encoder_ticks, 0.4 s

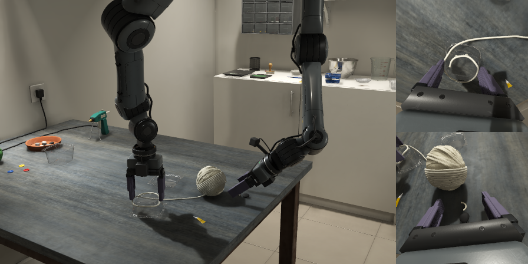R joints 0 1 -117 35 62 -34 -109, 176 -35 33, 76 12 -64, 16 -99 0, 88. L joints 44 23 -106 60 -39 -20 -122, 365 191 50, 0 0 -100, -91 -42 0, 78. Torso joints 697. Base. Camera -388 1091 592, 51 -81 -29, -85 -53 -2
2053,2063,713,2448,2750,1662,813,88,2546,2306,841,2725,1607,1820,665,78,697,0,0,2048

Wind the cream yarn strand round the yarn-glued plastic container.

2053,2063,713,2449,2750,1662,813,88,2532,2285,836,2683,1623,1834,653,78,697,0,0,2048
